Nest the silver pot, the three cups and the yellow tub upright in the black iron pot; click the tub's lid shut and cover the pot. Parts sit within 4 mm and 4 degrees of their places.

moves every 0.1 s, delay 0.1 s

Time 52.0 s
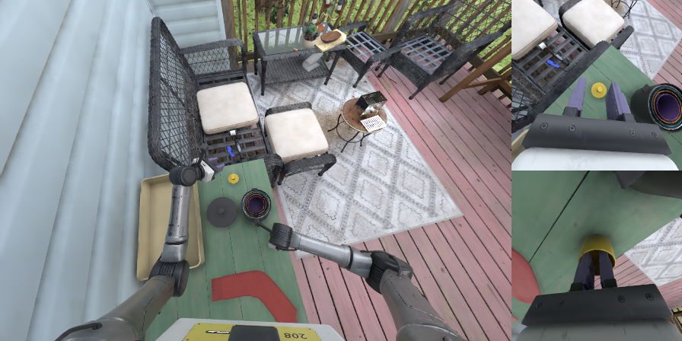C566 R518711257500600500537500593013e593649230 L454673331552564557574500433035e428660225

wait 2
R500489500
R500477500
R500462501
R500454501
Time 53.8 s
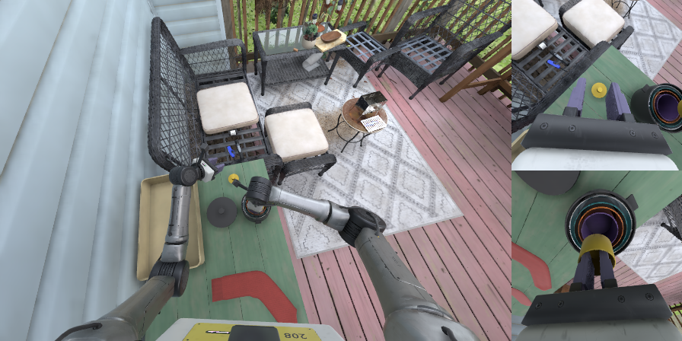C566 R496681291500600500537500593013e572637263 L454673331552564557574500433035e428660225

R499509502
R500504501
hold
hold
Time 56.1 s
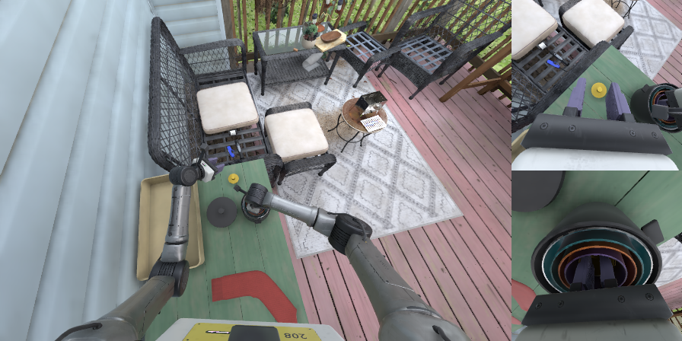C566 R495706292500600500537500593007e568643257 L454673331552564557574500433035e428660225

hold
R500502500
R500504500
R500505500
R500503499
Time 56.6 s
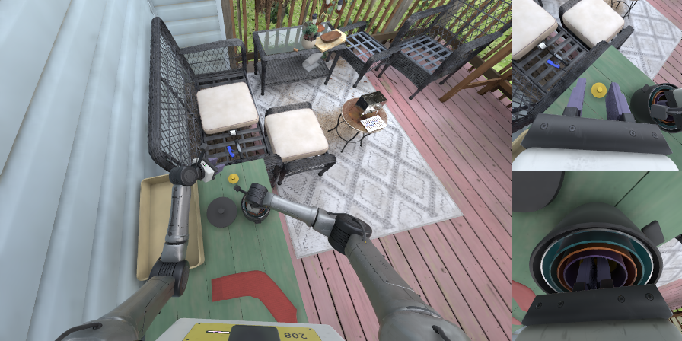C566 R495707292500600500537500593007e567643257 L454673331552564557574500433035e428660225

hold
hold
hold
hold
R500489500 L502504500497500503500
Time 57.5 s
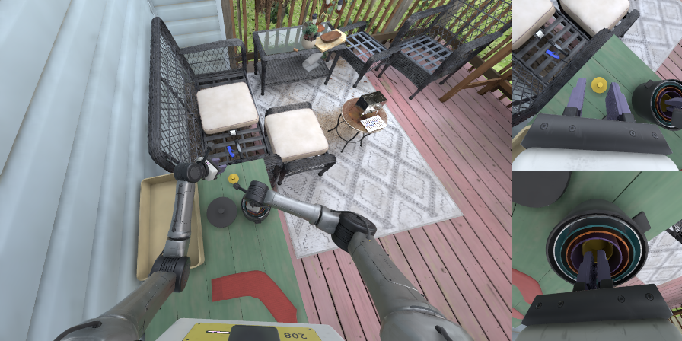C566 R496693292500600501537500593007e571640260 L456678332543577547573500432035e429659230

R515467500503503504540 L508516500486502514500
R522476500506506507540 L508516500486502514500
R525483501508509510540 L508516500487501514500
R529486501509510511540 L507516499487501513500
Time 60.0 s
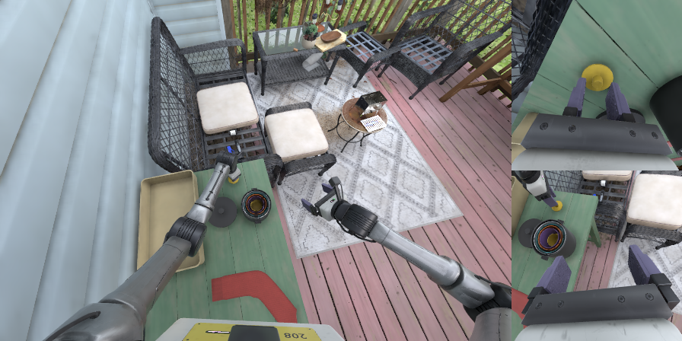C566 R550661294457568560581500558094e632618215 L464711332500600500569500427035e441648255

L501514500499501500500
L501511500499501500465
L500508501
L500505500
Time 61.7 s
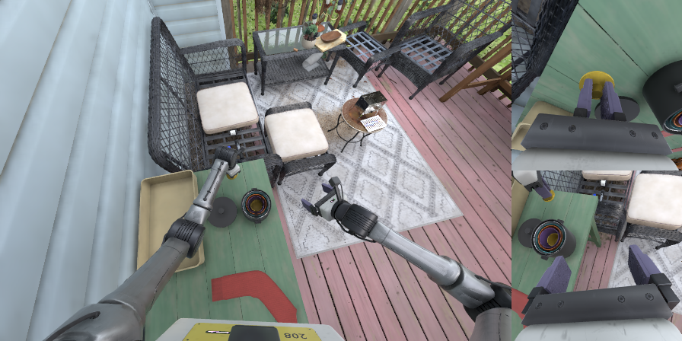C566 R550661294457568560581500558094e632618215 L465695331500600500568500427017e439649253

L524475471500508500500
L530488462499511500500
L532496459499511500500
L532500459499510500500
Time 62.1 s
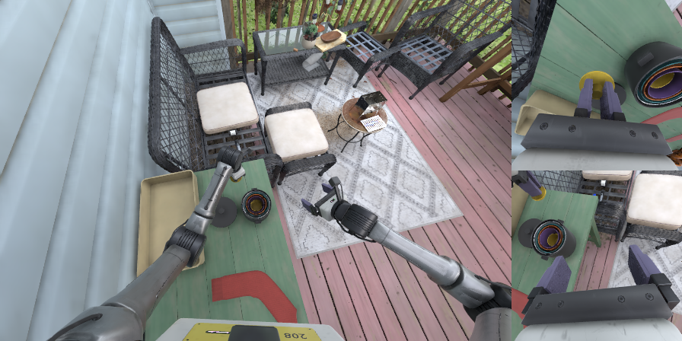C566 R550661294457568560581500558094e632618215 L475686318500600500559500419016e442654244

L532500459500510500500e507509477
L532500460500510500500e506508478
L530500462500510500500
L525502468499509500500
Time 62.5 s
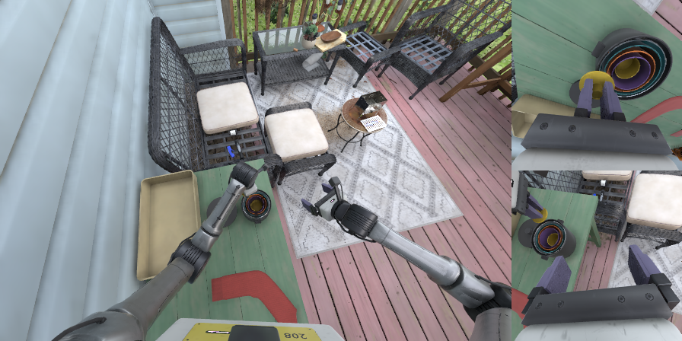C566 R550661294457568560581500558094e632618215 L488686301499600500547500412016e445657234

L519505476499507500500
L511509486
L505511494500501500500
L502509498
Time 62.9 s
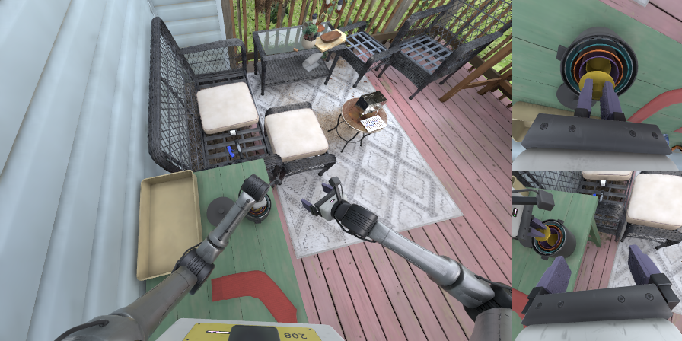C566 R550661294457568560581500558094e632618215 L495688293499600500540500408016e447658229

hold
hold
L500500500
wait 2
L499505500
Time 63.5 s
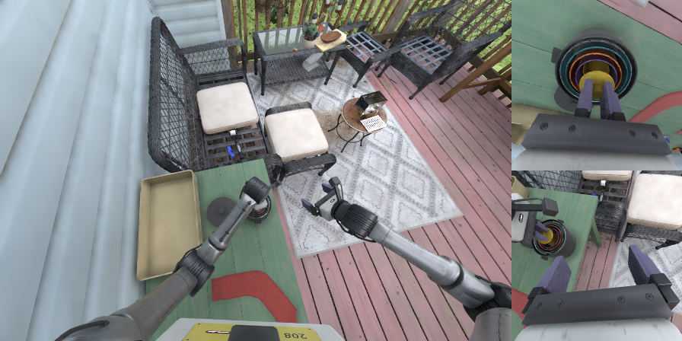C566 R550661294457568560581500558094e632618215 L496690292499600500539500408016e447659229

L499510500
L499516500
L500520500e496501500
L500519500
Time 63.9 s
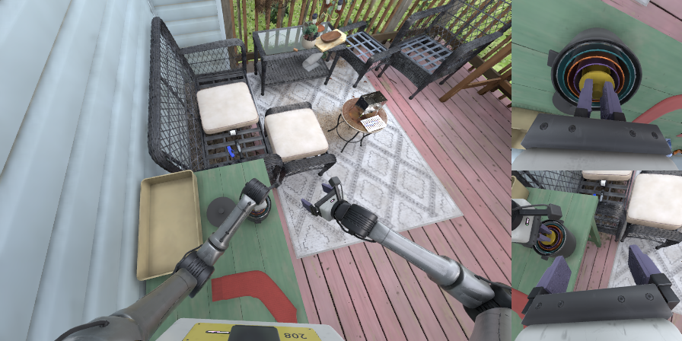C566 R550661294457568560581500558094e632618215 L496696292499600499539500408016e446659228

L500514501500501499500
L500509500
L500506500500500500500
L500504500
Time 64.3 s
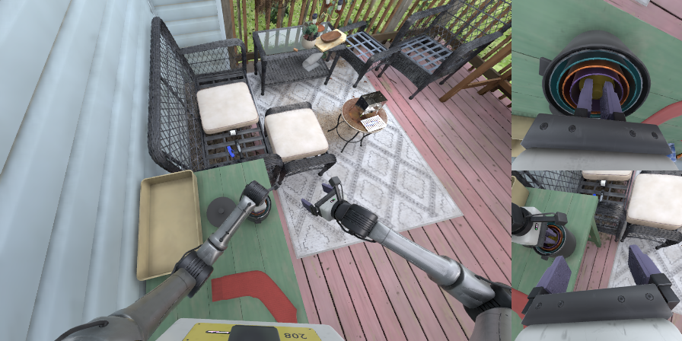C566 R550661294457568560581500558094e632618215 L496701292500600499539499408016e446659228

L500504500
L500506500
L499508499
L499509499
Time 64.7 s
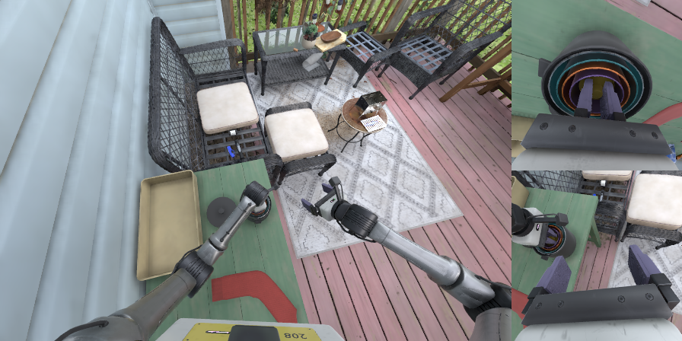C566 R550661294457568560581500558094e632618215 L496701293500600499539500408016e446659228

L499510498
hold
L498509498
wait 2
L499506498
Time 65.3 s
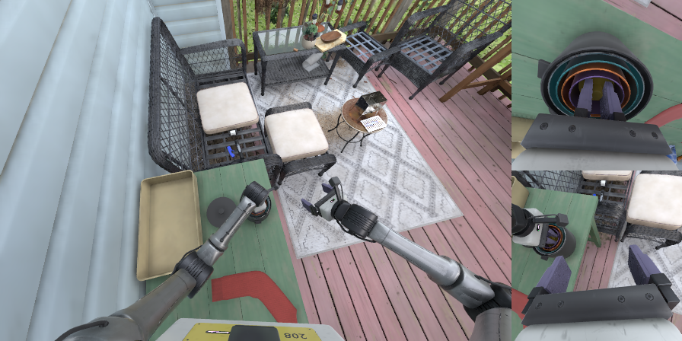C566 R550661294457568560581500558094e632618215 L496701293500600500539500408016e446659228

L499504499500500500500
L500503499
L500501500500500500510
L500501500500500500507
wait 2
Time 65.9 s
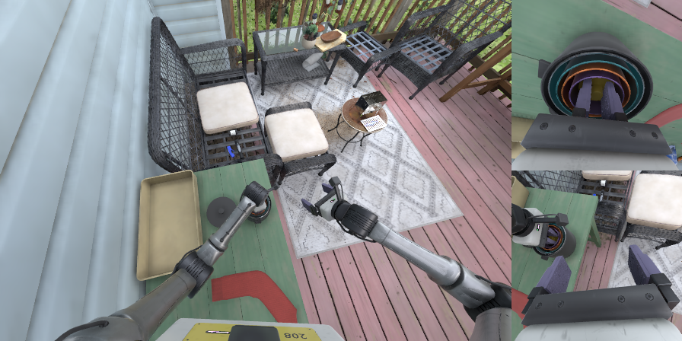C566 R550661294457568560581500558094e632618215 L496702293501600500539500408026e446659228

L500498500
L500487500
L499474500500500500523
L494465498e495500501
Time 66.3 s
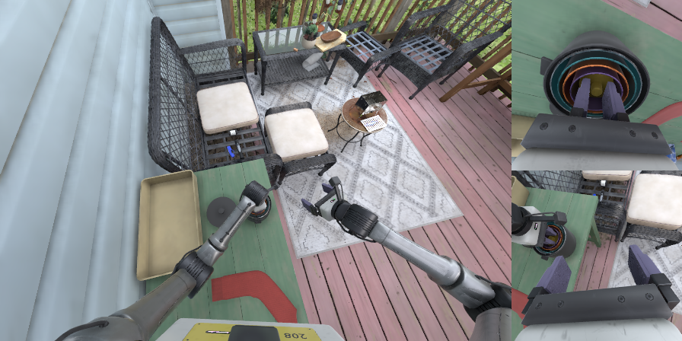C566 R550661294457568560581500558094e632618215 L496696292501600500539500408023e446659228

L489464495502498499500e491501497
L486475495505493496500e489503488
L488487495508488493500e492505477
L486495494509486492500e499507464
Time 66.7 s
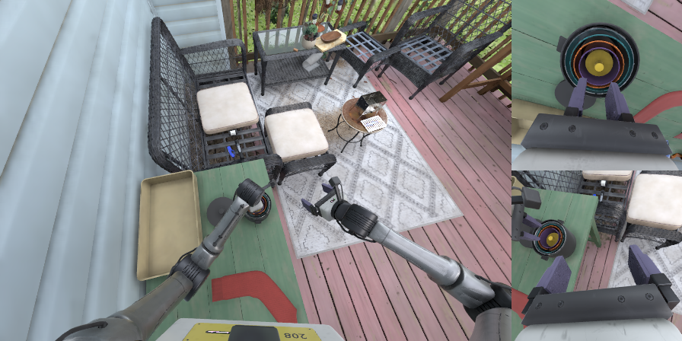C566 R550661294457568560581500558094e632618215 L491685291506600507547504412042e442660223

L483497494510486491500e508506455
L481498493510485491500e514503451
L479498492510485492500e516499451
L478499492510486492500e508498456
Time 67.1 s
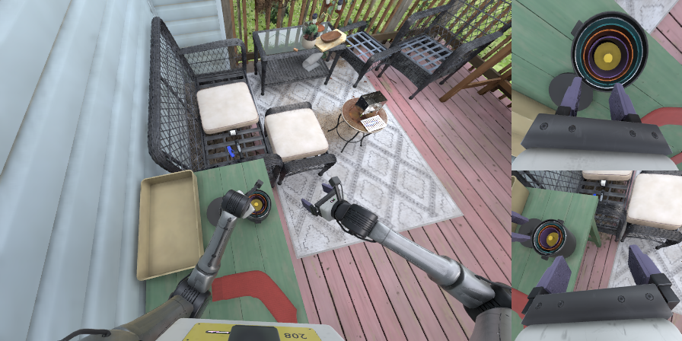C566 R550661294457568560581500558094e632618215 L483684288515596524566508425046e447662204

L478498493511486492500e501497461
R499500500 L478497493511486492500e508494460
L479497493510486492500e512492461
L479498492510485492500e506492464
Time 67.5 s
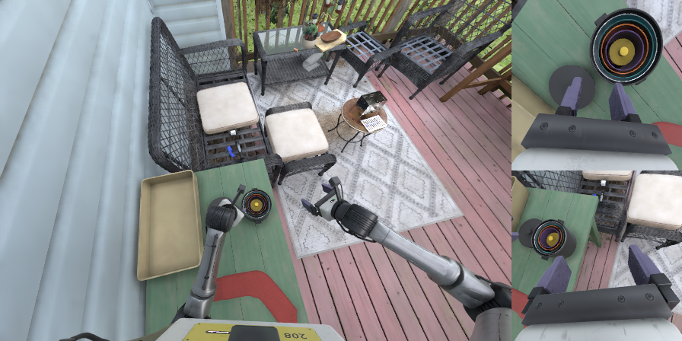C566 R550661294457568560581500558094e632618215 L474683285520589541580510441046e450659187

L479498493510485492500
L480499493510486492500
L481501494510486492500
L475507491510486492500
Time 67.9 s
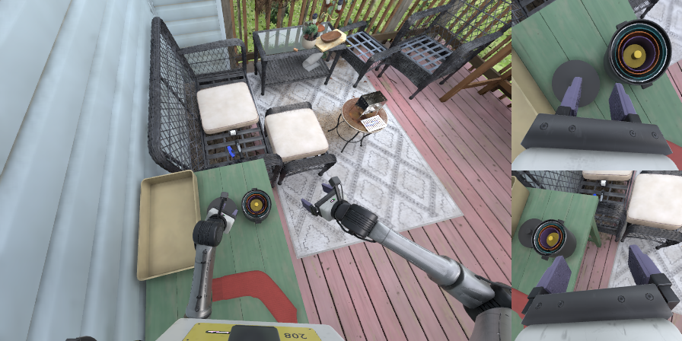C566 R550661294457568560581500558094e632618215 L465682282519579558592507461046e451656174

L468514488510487492500e496488469
L466524490509489493500e498489476
L472533497507490495500e496495488
L486537509504494497500
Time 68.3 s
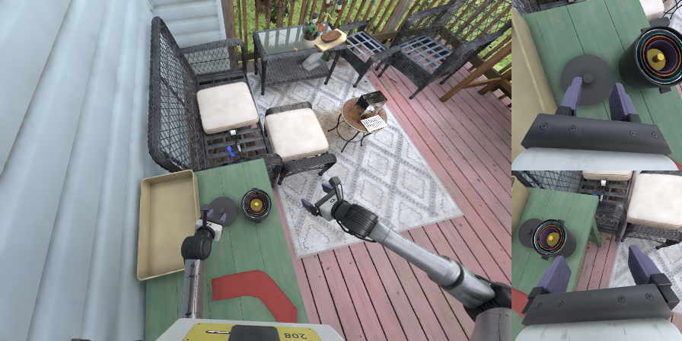C566 R550661294457568560581500558094e632618215 L452692278516569570597501478046e449652164

L497537518502498499500
L503528519
L504519513
L502510506
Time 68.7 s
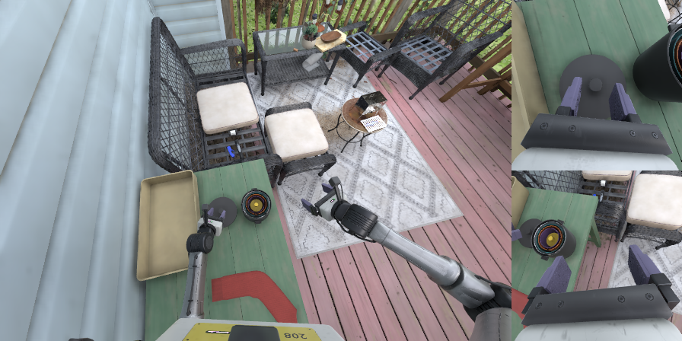C566 R550661294457568560581500558094e632618215 L452704285515568572598500479046e448655171

L500505502
L500501501
hold
hold
hold
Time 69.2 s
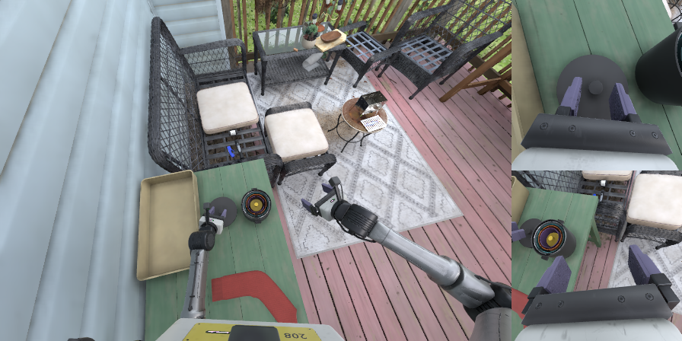C566 R550661294457568560581500558094e632618215 L452705285515568572598500479046e448656173

L501507505
L502514509
L503516511499500500500
L502514509499499500460
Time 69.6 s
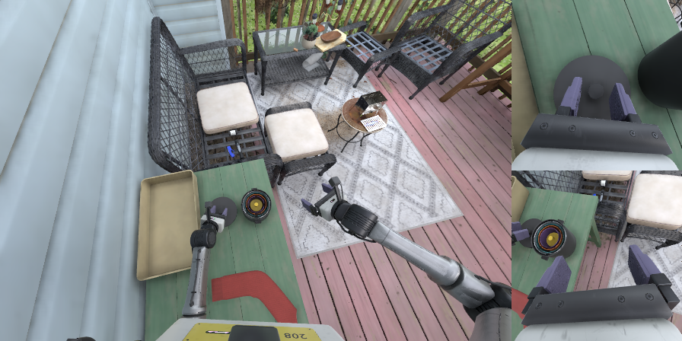C566 R550661294457568560581500558094e632618215 L453710289515568572598500479046e448657176

L501510506500499500460
L501505503500500500460
hold
hold
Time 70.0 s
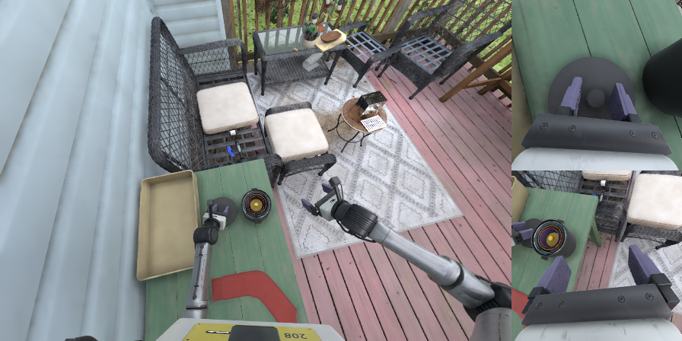C566 R550661294457568560581500558094e632618215 L453712290515568571598500480039e449658179

L500500500500500500461
hold
hold
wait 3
L499488500
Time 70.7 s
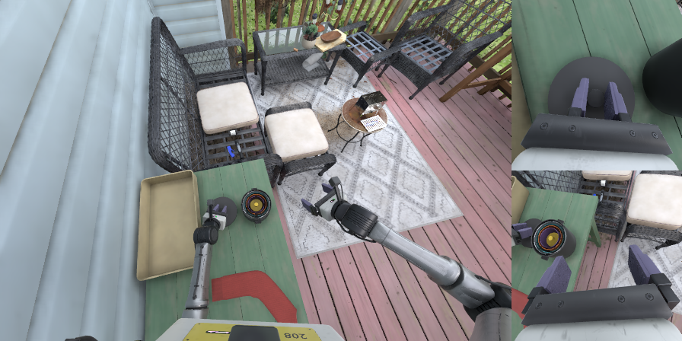C566 R550661294457568560581500558094e632618215 L453712290515568571598500480027e449658179

L499475500
L500459501
L501449501e506496493
L506445502e501498495
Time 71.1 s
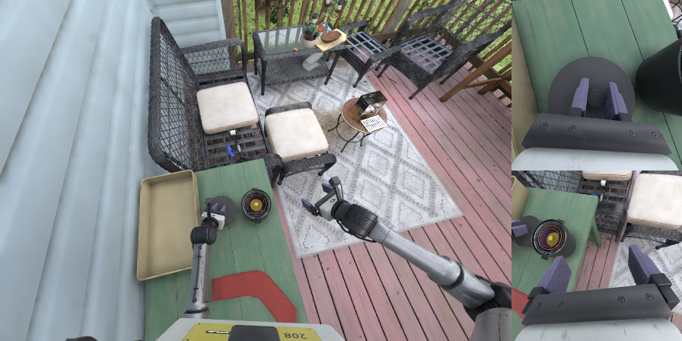C566 R550661294457568560581500558094e632618215 L453701290515569571598500480027e452656176

L512449502501501500500e497500499
L522463503501507500500e496502504
L530477504500514500500e501502509
L537489505500518499500e502503512
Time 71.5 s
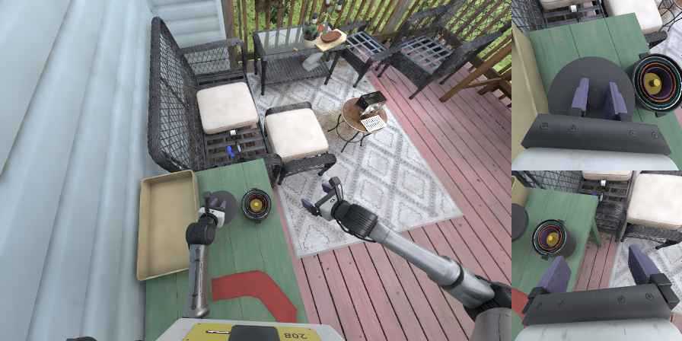C566 R550661294457568560581500558094e632618215 L460683291519569570596500474027e452657177

L543494505501518499500e498505515
L546498504501518500500
L546498504500519500500
L547498504500519500500
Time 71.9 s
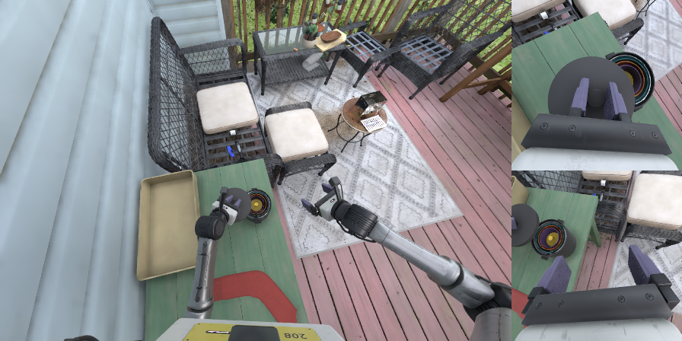C566 R550661294457568560581500558094e632618215 L478681293537568563586500449027e451659184

L544498504500518500500e497505524
L535500503500515500500e495504521
L524502502500511500500
L514507501500506499500
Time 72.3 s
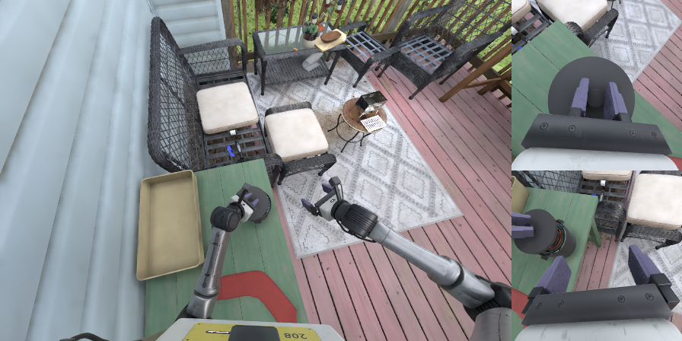C566 R550661294457568560581500558094e632618215 L494682294551569552571500430027e450660193

L508511500
L503508500
L501503500
hold
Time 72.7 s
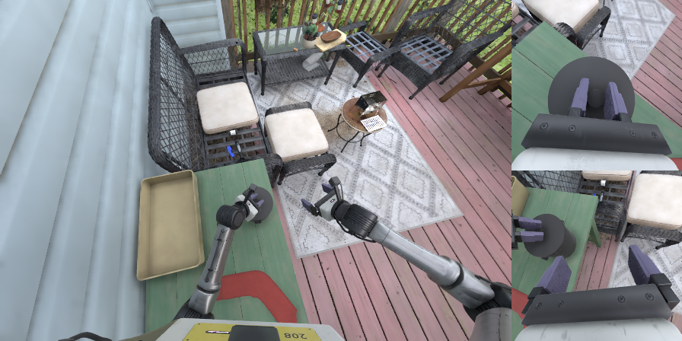C566 R550661294457568560581500558094e632618215 L498685295553568550569499428027e450660193

hold
hold
L499503501500501501500
L499508501
L499509500
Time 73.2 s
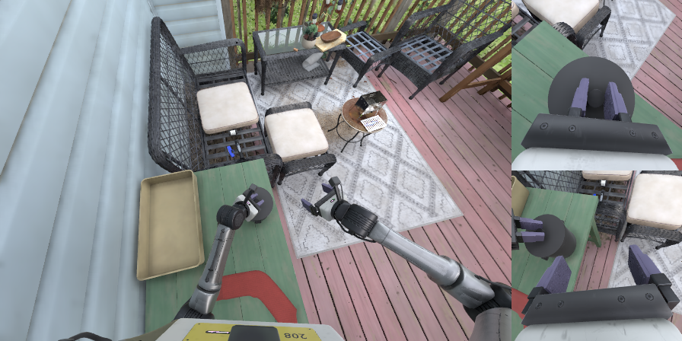C566 R550661294457568560581500558094e632618215 L498687295553569550568500427027e450661194

L500508500
L500507500
L500504500
L499501500
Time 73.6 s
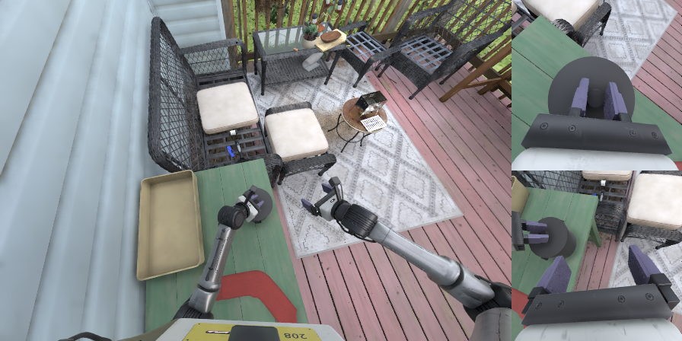C566 R550661294457568560581500558094e632618215 L498691295553569550568500427027e449661194

hold
hold
L499499500
L500500501500500500514
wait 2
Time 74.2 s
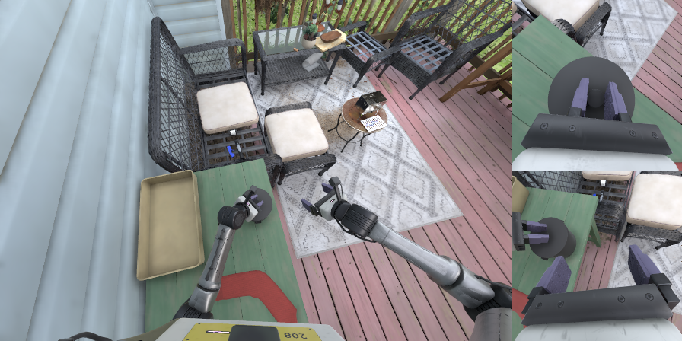C566 R550661294457568560581500558094e632618215 L498691295553569550568500427027e450661194

L500500500
hold
hold
L500498500
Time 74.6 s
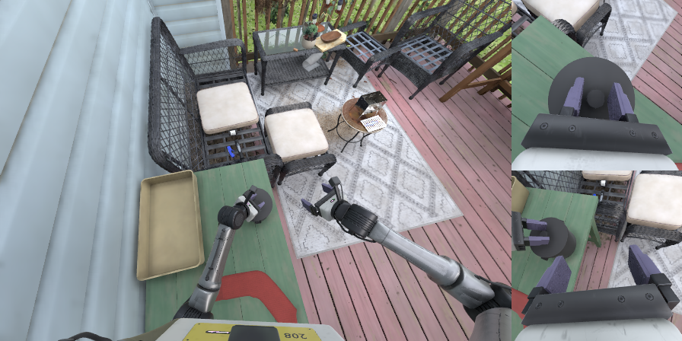C566 R550661294457568560581500558094e632618215 L498691295553569550568500427041e449661194

L499488500e498500501
L496477499500501500540
L483472497500502500540
L468474493500503500540
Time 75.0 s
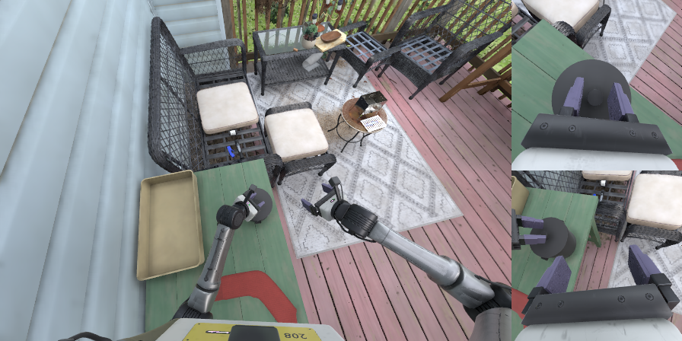C566 R550661294457568560581500558094e632618215 L496684294553569549568500426041e447661193

L456480490500504500540
L451486489500504500540e456501493
L451490489500504500533e454498493
L455491491501504500500e458496493
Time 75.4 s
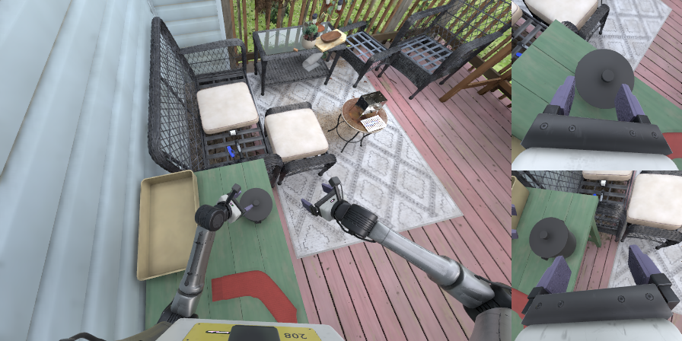C566 R550661294457568560581500558094e632618215 L478676290556569547564500423074e431661190

L466493493500503499500
L477496495500502499500
L489498498500501500500
hold
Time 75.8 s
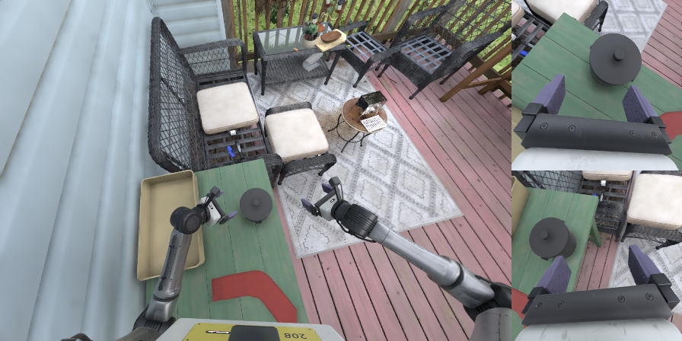C566 R550661294457568560581500558094e632618215 L465674287558568545561500421094e421660188

hold
hold
hold
hold
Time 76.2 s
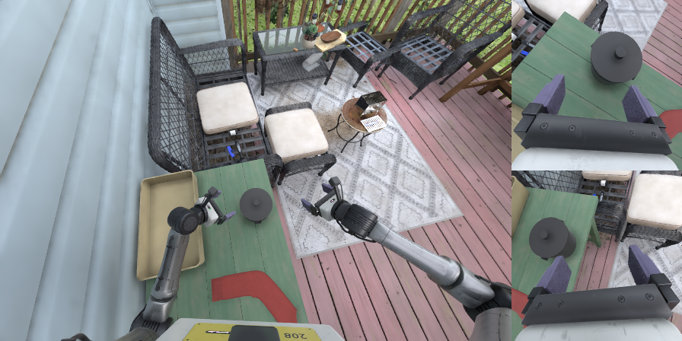C566 R550661294457568560581500558094e632618215 L465674287558568545561500421094e421660188

hold
hold
hold
hold
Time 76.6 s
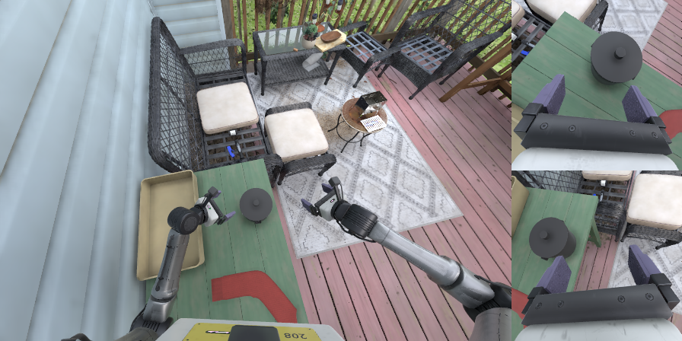C566 R550661294457568560581500558094e632618215 L465674287558568545561500421094e421660188

hold
hold
hold
hold
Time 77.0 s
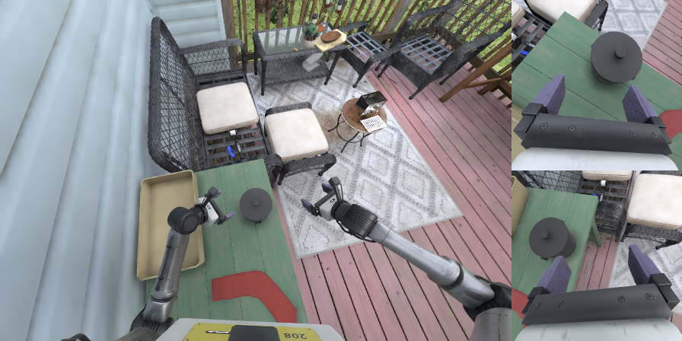C566 R550661294457568560581500558094e632618215 L465674287558568545561500421094e421660188

done
